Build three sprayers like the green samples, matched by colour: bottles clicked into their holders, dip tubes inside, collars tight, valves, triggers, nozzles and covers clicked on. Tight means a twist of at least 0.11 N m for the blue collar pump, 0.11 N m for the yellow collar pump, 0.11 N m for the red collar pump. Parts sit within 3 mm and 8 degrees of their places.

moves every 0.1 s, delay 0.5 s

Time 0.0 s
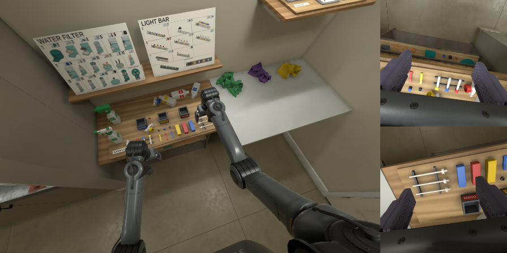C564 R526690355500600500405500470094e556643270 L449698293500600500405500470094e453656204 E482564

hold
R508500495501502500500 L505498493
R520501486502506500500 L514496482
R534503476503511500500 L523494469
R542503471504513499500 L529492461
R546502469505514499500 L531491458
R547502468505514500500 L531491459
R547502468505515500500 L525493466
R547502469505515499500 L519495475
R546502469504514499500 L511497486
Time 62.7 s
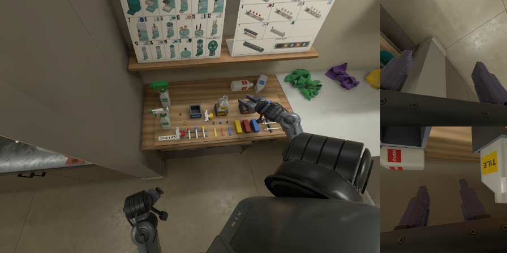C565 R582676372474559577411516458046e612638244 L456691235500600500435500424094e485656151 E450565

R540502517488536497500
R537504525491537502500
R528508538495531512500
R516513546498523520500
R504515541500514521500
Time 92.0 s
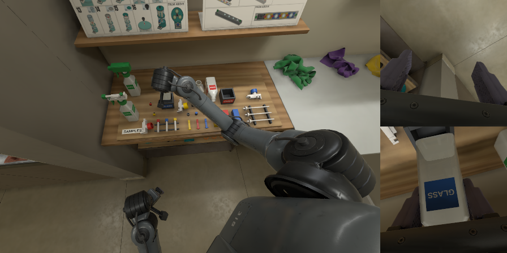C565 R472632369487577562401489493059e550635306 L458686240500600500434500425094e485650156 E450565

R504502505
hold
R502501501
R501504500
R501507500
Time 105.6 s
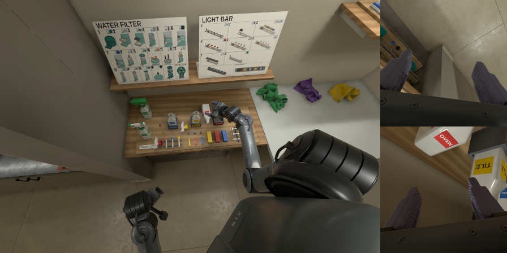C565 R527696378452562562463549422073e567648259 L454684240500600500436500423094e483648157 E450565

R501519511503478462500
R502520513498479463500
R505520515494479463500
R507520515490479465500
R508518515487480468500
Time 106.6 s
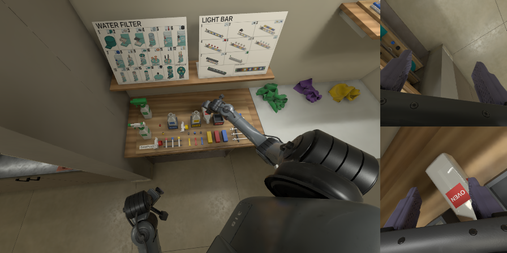C565 R529714390495589545592522468073e580639294 L454684240500600500436500423094e483648156 E450565

hold
R498499487496498501473
R498498473492495502500
R499498460490492502500
R499498454491490503500
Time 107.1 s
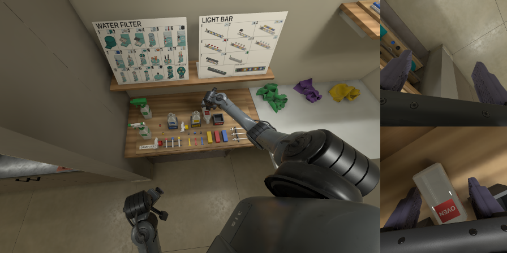C565 R531716393508594533598499478073e573636304 L454684240500600500436500423094e483648156 E450565

R498499455496488503500
R499500460503487502500e524507466
R500497473509488500500
R499496484512491500500
R498496494508495500500
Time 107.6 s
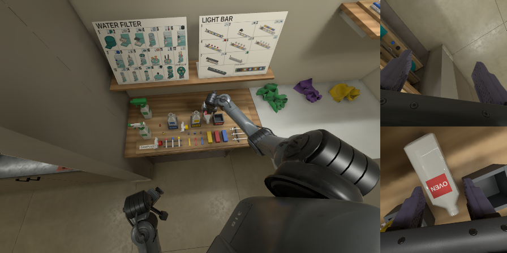C565 R530715378502598522599501489047e575640295 L453684240500600500436500423094e483648157 E450565

hold
R498500500
hold
hold
hold
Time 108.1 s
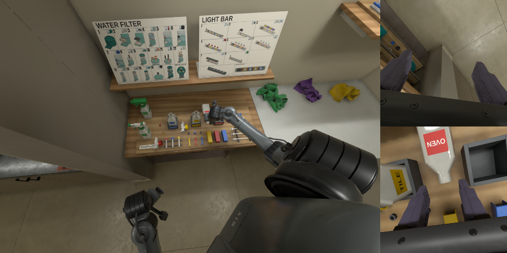C564 R535719366496594534600501507046e596644286 L458689243500600500435500424094e486653159 E450565

R500510502500499500500
R500521503
R500524504
R500522504
R500519504
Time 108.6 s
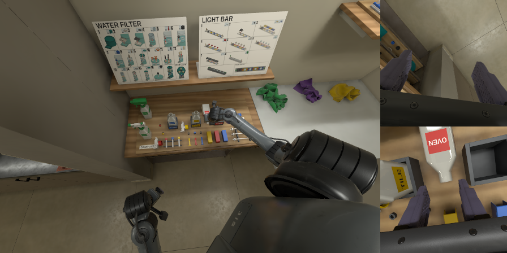C564 R535719366496594534600502507046e596644286 L458689243500600500435500424094e486653159 E450565

R500517503
R500514502
R499510502
R500505501
hold
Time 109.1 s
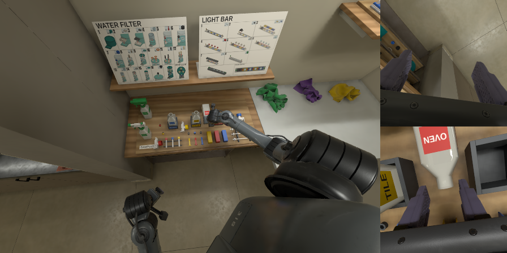C564 R535730368496594534600501508046e594644290 L458689243500600500435500424094e486653159 E450565

hold
R500500500500500500460
R500500500500500500460
R500500500500500500460
hold
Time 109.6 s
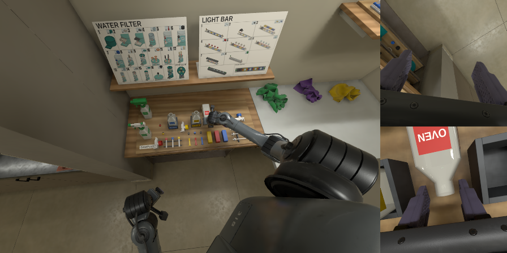C565 R529730367496594534600502509046e587639290 L454684240500600500436500423094e483648156 E450565

hold
R500500500500500500463
hold
hold
hold
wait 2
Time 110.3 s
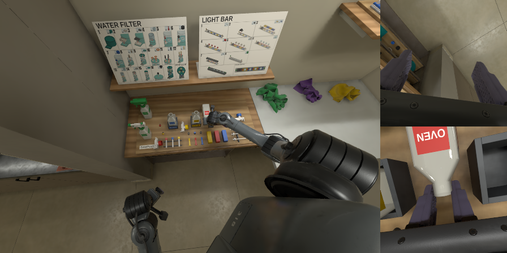C564 R535735369496594534600502508025e592644292 L458689243500600500435500424094e486653159 E450565

hold
R499489500e503501495
R499478500502502502500e507501491
R498473500507511507500
R497471499513519512500
R496469498516525517500
R498466498518528522500e519498472
R500464499518528525500e513500468
R503463500517527527500e507502466
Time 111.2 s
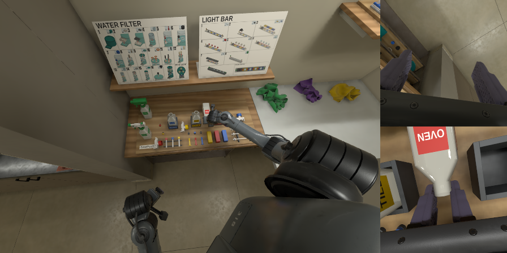C564 R534728369495593536600504504024e595644288 L458689243500600500435500424094e486653159 E450565

R505462503517525529500e502503465
R508462504517523531500e498503464
R510463504516521533500e496502464
R512463505514519535500e495502466
R514464505511518538500e496500470
